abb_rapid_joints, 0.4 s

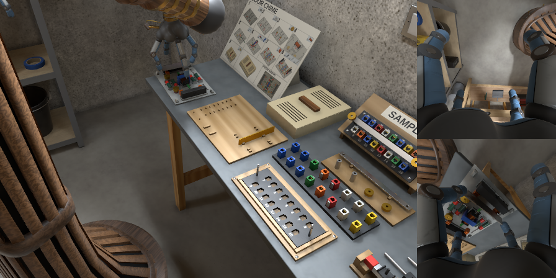R joints 5 57 -82 65 56 -89 90, 691 76 58, -5 -8 -100, 86 -50 0, 120, tips 0 -70 179, 121 0 175, 0 70 179, -121 0 174. L joints 3 75 94 126 -75 -96 -15, 293 654 277, 0 0 -100, 39 -92 0, 195, tips 0 110 179, 110 0 179, 0 -110 179, -110 0 179. Torso joints 532. Base. Camera -300 -779 788, 61 43 -66, 57 -82 0
T_ROB_R: MoveAbsJ [5.4,57.1,-81.5,65.4,56.3,-88.7,89.7], vmax, fine, tool0;
T_ROB_R: g_MoveTo 119.6;
T_ROB_R: Set_thumb [0.0,-69.6,178.6];
T_ROB_R: Set_index [121.3,0.4,174.5];
T_ROB_R: Set_middle [-0.3,69.7,178.9];
T_ROB_R: Set_ring [-121.0,0.2,174.5];
T_ROB_L: MoveAbsJ [2.7,74.7,93.7,125.6,-75.2,-95.9,-15.3], vmax, fine, tool0;
T_ROB_L: g_MoveTo 195.4;
T_ROB_L: Set_thumb [0.0,109.8,178.8];
T_ROB_L: Set_index [109.8,0.0,178.8];
T_ROB_L: Set_middle [0.0,-109.8,178.8];
T_ROB_L: Set_ring [-109.8,0.0,178.8];
Set_torso [532.4];
Set_base [0.0,0.0,0.0];

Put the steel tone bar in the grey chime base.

T_ROB_R: MoveAbsJ [5.0,56.6,-82.1,64.8,55.2,-88.0,89.7], vmax, fine, tool0;
T_ROB_R: g_MoveTo 104.8;
T_ROB_R: Set_thumb [0.0,-64.8,178.2];
T_ROB_R: Set_index [121.0,0.4,174.7];
T_ROB_R: Set_middle [-0.2,60.8,178.0];
T_ROB_R: Set_ring [-121.3,0.2,173.7];
